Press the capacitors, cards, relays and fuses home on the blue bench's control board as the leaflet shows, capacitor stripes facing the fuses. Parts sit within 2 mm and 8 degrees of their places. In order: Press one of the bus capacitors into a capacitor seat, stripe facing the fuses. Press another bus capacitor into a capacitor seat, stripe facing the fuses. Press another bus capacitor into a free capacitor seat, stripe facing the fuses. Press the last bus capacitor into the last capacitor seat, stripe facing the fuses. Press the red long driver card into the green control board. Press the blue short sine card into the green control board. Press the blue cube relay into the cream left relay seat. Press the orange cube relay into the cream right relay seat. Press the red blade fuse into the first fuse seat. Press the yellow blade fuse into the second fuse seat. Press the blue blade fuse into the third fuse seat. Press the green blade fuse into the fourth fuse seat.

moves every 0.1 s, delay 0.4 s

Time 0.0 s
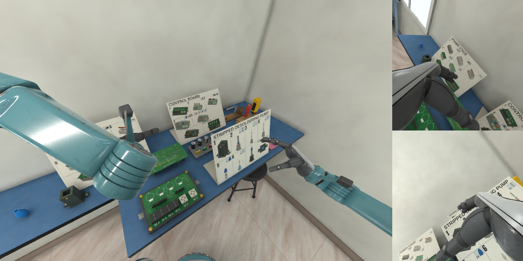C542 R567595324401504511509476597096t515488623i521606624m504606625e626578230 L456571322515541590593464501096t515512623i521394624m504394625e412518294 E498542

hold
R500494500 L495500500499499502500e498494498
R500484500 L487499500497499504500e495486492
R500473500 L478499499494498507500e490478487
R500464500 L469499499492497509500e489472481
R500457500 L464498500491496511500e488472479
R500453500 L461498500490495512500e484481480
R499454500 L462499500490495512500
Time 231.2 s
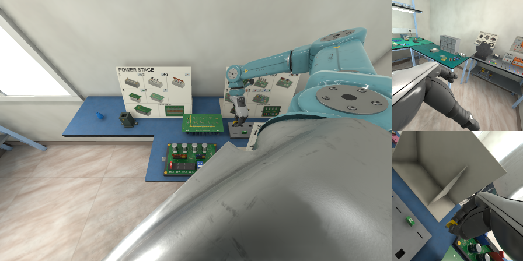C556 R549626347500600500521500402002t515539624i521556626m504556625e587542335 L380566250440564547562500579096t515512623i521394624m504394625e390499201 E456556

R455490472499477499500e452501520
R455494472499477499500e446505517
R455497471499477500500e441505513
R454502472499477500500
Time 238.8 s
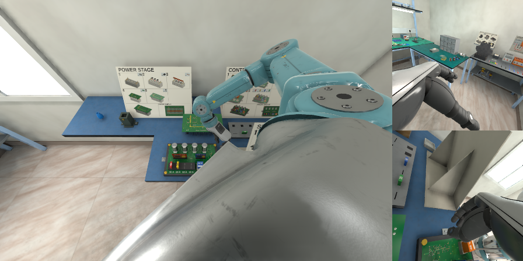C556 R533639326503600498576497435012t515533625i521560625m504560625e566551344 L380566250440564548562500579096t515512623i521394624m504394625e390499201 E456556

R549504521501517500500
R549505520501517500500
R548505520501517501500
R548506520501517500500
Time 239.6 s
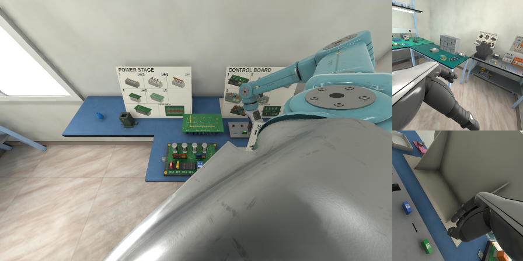C556 R575642343501600498534498406012t515533625i521560625m504560625e592543330 L380566250440564548562500579096t515512623i521394624m504394625e390499201 E456556

R513519506501508500500
R505512503501504499500
R501504501
hold
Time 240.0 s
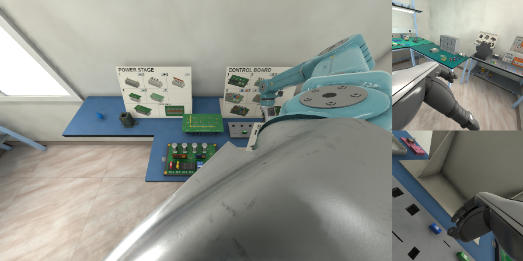C556 R594647351500600499508499400012t515533625i521560625m504560625e591545331 L380566250440564548562500579096t515512623i521394624m504394625e390499201 E456556

hold
R500506500t500498500i500502500m500502501
R500512499
R500514499
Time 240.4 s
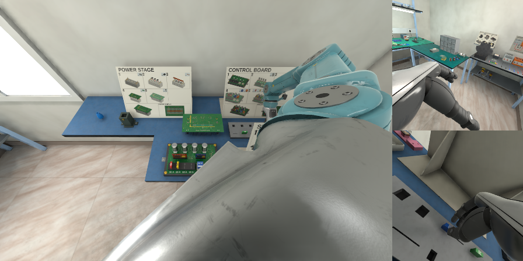C556 R598652353500600500500500400012t515533625i521560625m504560625e587551333 L380566250440564547562500579096t515512623i521394624m504394625e390499201 E456556

R500512499
R499507500
R500502500
hold
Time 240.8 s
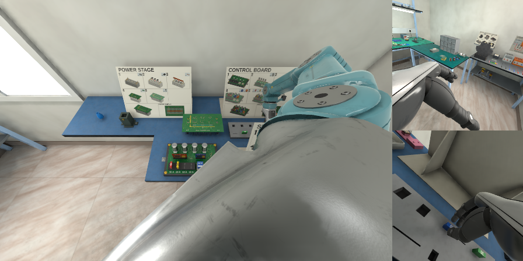C556 R598654352500600500500500400015t515532625i521562625m504561625e586553334 L380566250440564547562500579096t515512623i521394624m504394625e390499201 E456556

hold
Rt500506500i500495500m500494500
hold
Rt500506500i500494500m500494500
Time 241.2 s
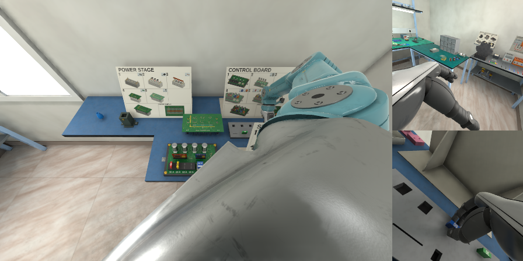C556 R598658352500600500500500400016t515531625i521562626m504562626e584556334 L380566250440564547562500579096t515512623i521394624m504394625e390499201 E456556

Rt500506500i500494500m500494500
Rt500501500i500494500m500499500
Rt500505499i500497499m501498499
Rt501511496i500495497m501496497
Rt501518494i499492496m501494497
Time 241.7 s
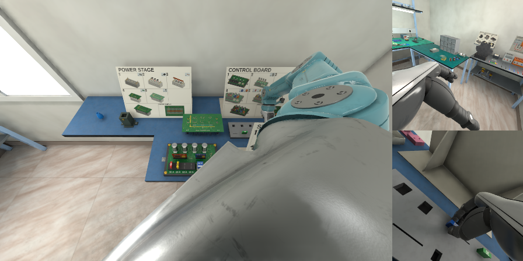C556 R598658352500600500500500400006t515536625i521558626m504556626e584556334 L380566250440564547562500579096t515512623i521394624m504394625e390499201 E456556

R500498500t502518493i499490496m500494497
R500494500
R500490500
R501487500t501516494
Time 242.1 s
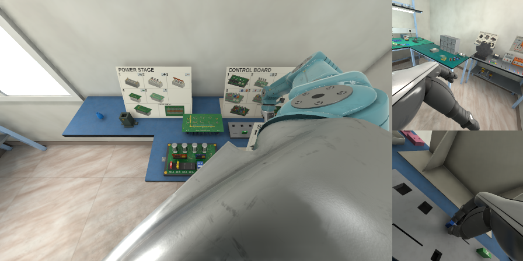C556 R598658352500600500500500400004t515536625i521555626m504555626e584556334 L380566250440564547562500579096t515512623i521394624m504394625e390499201 E456556

R500485501
R500485500
R500488500
hold
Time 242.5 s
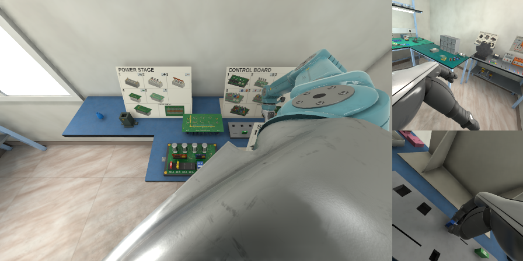C556 R598655352500600500500500400002t516538624i521556626m504555626e586553334 L380566250440564547562500579096t515512623i521394624m504394625e390499201 E456556

R500499500
hold
hold
hold
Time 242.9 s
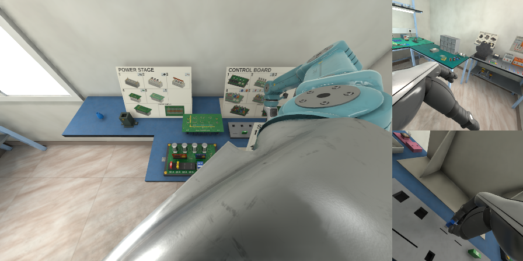C556 R598649352500600500500500400002t516538624i521556626m504555626e589548332 L380566250440564547562500579096t515512623i521394624m504394625e390499201 E456556

R496490498499497500500
R489480495499492500500
R476479489500486500500
R463484484500482500500
R455488481500480500500
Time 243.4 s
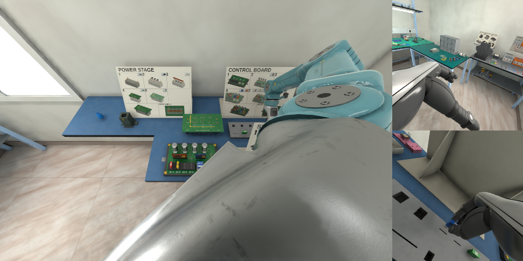C556 R597649352500600500500500400002t516538624i521556626m504555626e589548332 L380566250440564547562500579096t515512623i521394624m504394625e390499201 E456556

R452490479499480500500
R451492478499481500500
R450493477499482500500
R450494477499482500500
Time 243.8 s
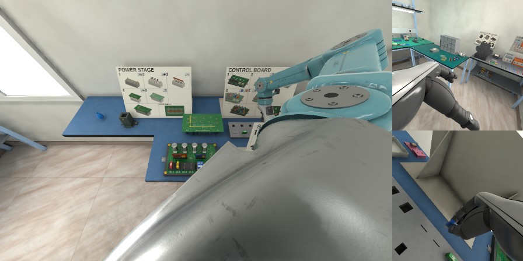C556 R585641347501600500522500403002t516538624i521556626m504555626e595541329 L380566250440564547562500579096t515512623i521394624m504394625e390499201 E456556

R451495478499482500500
R451496478499482500500e471513519
R450496478499482500500e464513521
R450496478499482499500
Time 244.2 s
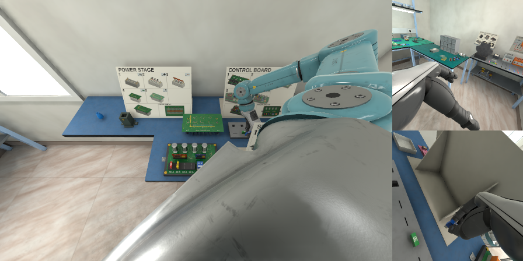C556 R564637338501600500549499413002t516538624i521556626m504555626e593542330 L380566250440564547562500579096t515512623i521394624m504394625e390499201 E456556

R451497477499482499500
R451497477500482500500
R451498478500483500500
R451498477499482500500
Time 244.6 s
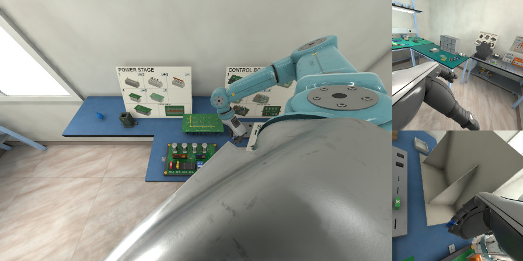C556 R543635328502600499571498430002t516538624i521556626m504555626e581547338 L380566250440564547562500579096t515512623i521394624m504394625e390499201 E456556

R451499477499482500500
R450500478500481500500e436512497
R450501478500481500500e434510491
R451503477500480500500e436509485
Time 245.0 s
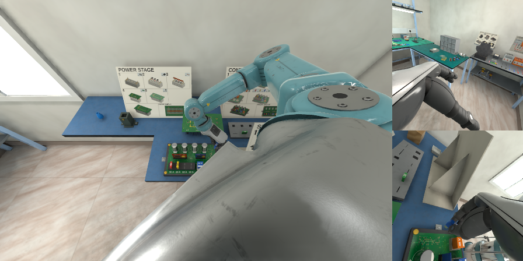C556 R521634318503600500587497451002t516538624i521556626m504555626e559555345 L380566250440564547562500579096t515512623i521394624m504394625e390499201 E456556

R454507478500480500500e437503481
R465515484500482500500e450503480
R478523490500486500500e468509482
R490526495500493501500
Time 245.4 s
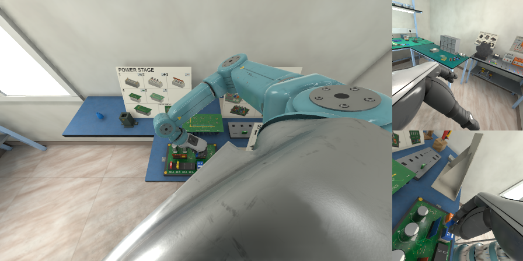C556 R500634309504600501597496478002t516538624i521556626m504555626e532561344 L380566250440564547562500579096t515512623i521394624m504394625e390499201 E456556

R498523499500498501500
R500513501
R500504500
hold
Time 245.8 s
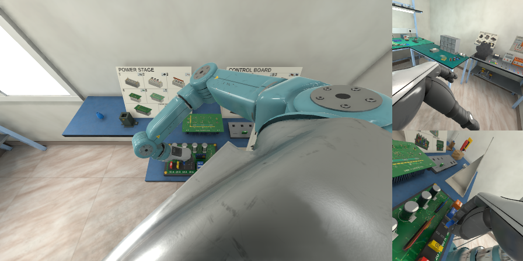C556 R487642303505600502600495502002t516538624i521556626m504555626e511564336 L380566250440564547562500579096t515512623i521394624m504394625e390499201 E456556

hold
R500502501499500499500
R500504501498499498500
R500506500498499498500
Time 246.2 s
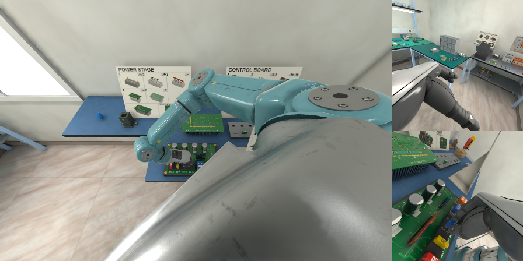C556 R486646303504600502600496502002t516538624i521556626m504555626e509567334 L380566250440564547562500579096t515512623i521394624m504394625e390499201 E456556

R500506500
R500506500499500499500
R500505500
hold
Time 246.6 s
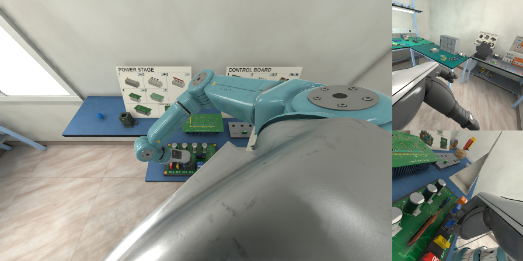C556 R486647303506600500600494503002t516538624i521556626m504555626e509567333 L380566250440564547562500579096t515512623i521394624m504394625e390499201 E456556

hold
hold
Rt502523491i499484493m501491496
R500501500t503528487i499481490m501489494
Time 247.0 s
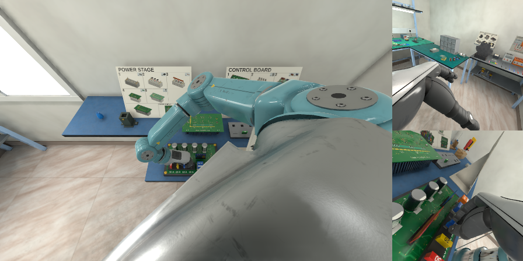C556 R486650303507600498600493503002t515538624i521555626m504555626e508569332 L380566250440564547562500579096t515512623i521394624m504394625e390499201 E456556

R500503500t503529486i498480490
R500505500
R500507500m500489495
R500507500
R500507500
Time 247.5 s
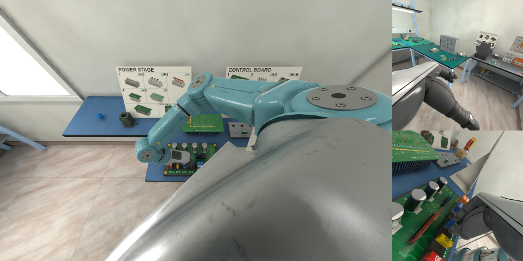C556 R486650303507600499600493503001t515538624i518555625m504555625e508569332 L380566250440564547562500579096t515512623i521394624m504394625e390499201 E456556

R500509500
R500510500
R501510500
R500507500
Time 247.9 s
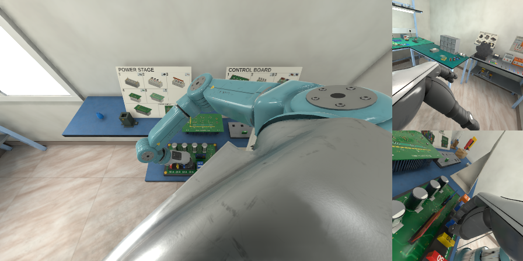C556 R486651303507600499600493503001t516538624i522555625m503554625e508570332 L380566250440564547562500579096t515512623i521394624m504394625e390499201 E456556

R500507500
hold
hold
R500504500
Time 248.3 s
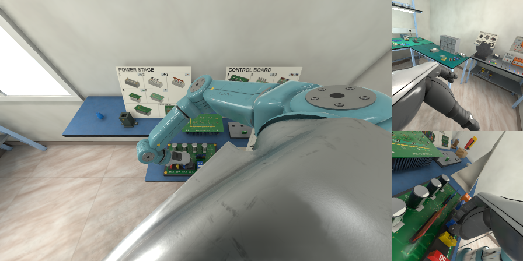C556 R486653303507600499600493503001t516539624i522555625m503555625e508570331 L380566250440564547562500579096t515512623i521394624m504394625e390499201 E456556

R500501500
R500500500
R500499500
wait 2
Rt501516494i499490496m501494497
Rt500499500i500499500m500499500
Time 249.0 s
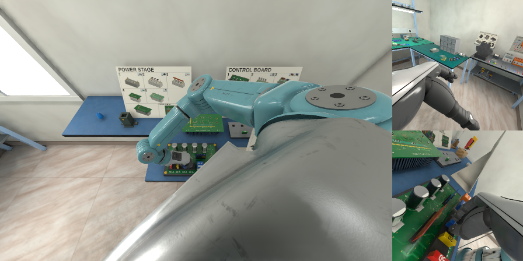C556 R486652303507600499600493503001t516538624i522555625m503555626e508570331 L380566250440564547562500579096t515512623i521394624m504394625e390499201 E456556

Ri500501500m500501500
Rt500499500i500502500m500502500
Rt500499499i500502499m500502499
R500500500t500498500i500502500m500503500
Rt500497500i500503500m500503500
Rt500498500m500503500
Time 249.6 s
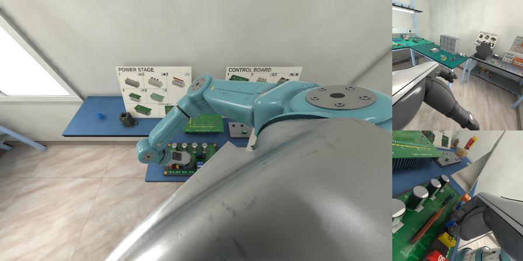C556 R486652303507600499600493503005t516536625i522556626m503556626e508570331 L380565250440564547562500579096t515512623i521394624m504394625e390499201 E456556

R500494500i500501500
R500485500
R504477502500503500500i499500500m501500500
R510472506499508500500
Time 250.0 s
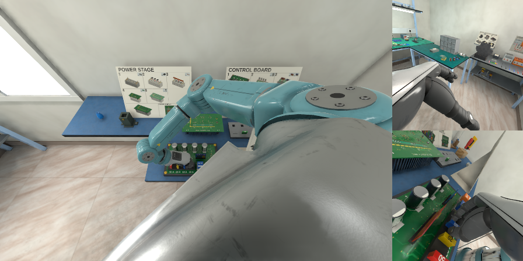C556 R486652303507600499600493503011t515534624i522559625m503559626e508570331 L380566250440564547562500579096t515512623i521394624m504394625e390499201 E456556

R521476514497515500500
R535485522496522499500
R545493527495525499500
R549497529495525500500
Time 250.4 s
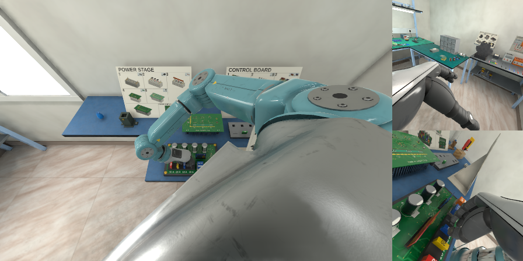C556 R488645303507600498600493500012t516533624i521560625m504560626e510567334 L380566250440564547562500579096t515512623i521394624m504394625e390499201 E456556

R549499529495524501500
R549500529495523501500
R549501529496523501500
R548502529496523501500
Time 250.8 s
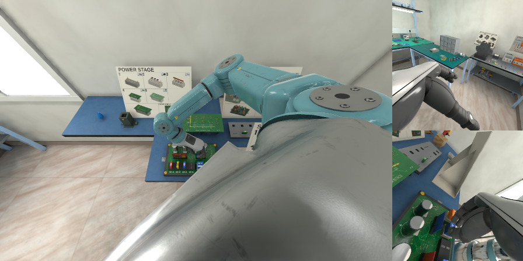C556 R503639313505599490595492469012t516533624i521560625m504560626e529561343 L380566250440564548562500579096t515512623i521394624m504394625e390499201 E456556

R548503528496523502500
R549504528497523502500
R549505528497522502500
R549506528497522503500
